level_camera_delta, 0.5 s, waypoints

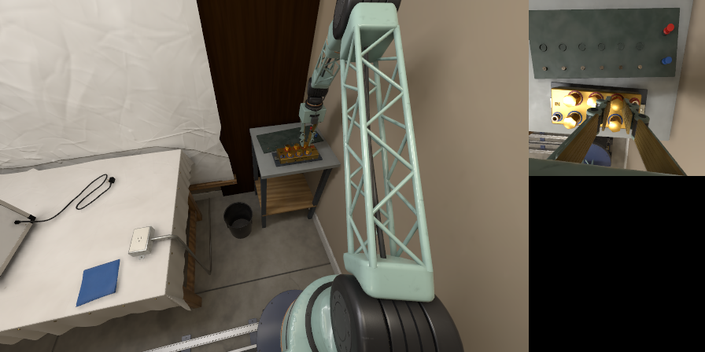R 256 769 918, 0 100 0, 99 0 14, 28. Camera 859, 0 77 64, 100 0 0

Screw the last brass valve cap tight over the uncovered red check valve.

R500500500500471500510
